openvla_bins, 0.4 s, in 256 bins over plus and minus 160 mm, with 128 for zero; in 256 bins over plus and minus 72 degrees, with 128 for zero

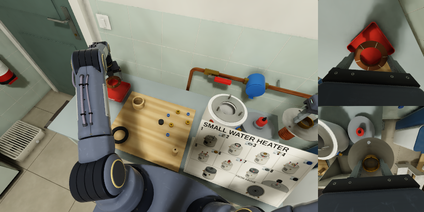R 557 58 595, 0 56 83, 96 23 -16, 50. L -283 -154 959, 0 56 83, 91 -35 23, 99. Base. Head 20 56. Camera 811, 0 -56 -83

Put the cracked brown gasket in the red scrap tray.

128 128 128 128 128 128 85 126 132 135 128 128 128 197 128 128 128 128 128
